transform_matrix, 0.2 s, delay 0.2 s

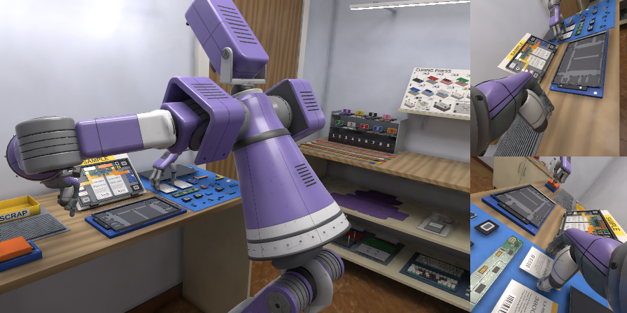R 562 -85 827, 0 0 -100, 0 100 0, 63, tips 15 8 124, 24 86 126, 6 86 125, -10 40 66. L 426 348 877, 0 0 -100, -71 71 0, 0, tips 21 -44 80, 17 -46 124, 7 -43 74, -10 -40 66. Base. Camera -536 728 1316, 64 -72 -25, -74 -67 5
right matrix: -1.000 0.003 0.000 0.562 0.003 1.000 0.001 -0.085 0.000 0.001 -1.000 0.827; gripper: 0.063; thumb: 0.015 0.008 0.124; index: 0.024 0.086 0.126; middle: 0.006 0.086 0.125; ring: -0.010 0.040 0.066
left matrix: -0.706 -0.709 -0.001 0.426 -0.709 0.706 0.000 0.348 0.000 0.000 -1.000 0.877; gripper: 0.000; thumb: 0.021 -0.044 0.080; index: 0.017 -0.046 0.124; middle: 0.007 -0.043 0.074; ring: -0.010 -0.040 0.066
base: 0.000 0.000 0.000

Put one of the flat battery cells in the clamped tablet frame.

right matrix: -1.000 0.005 0.002 0.562 0.005 1.000 0.001 -0.086 -0.002 0.001 -1.000 0.819; gripper: 0.061; thumb: 0.015 0.010 0.124; index: 0.024 0.084 0.126; middle: 0.006 0.083 0.125
left matrix: -0.705 -0.709 0.000 0.426 -0.709 0.705 0.000 0.348 0.001 0.000 -1.000 0.877; thumb: 0.022 -0.044 0.080; index: 0.017 -0.048 0.125; ring: -0.009 -0.041 0.066
